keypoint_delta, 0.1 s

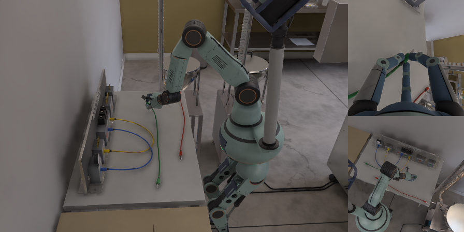R -124 943 1501, -51 57 64, 48 -43 77, 14, tips 0 -12 150, 13 8 147, -15 10 149. Base. Camera 1856, 1 57 82, 100 -2 0

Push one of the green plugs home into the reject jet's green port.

R488496528486497484467509466t500504498i500500500m504495498 B500500500
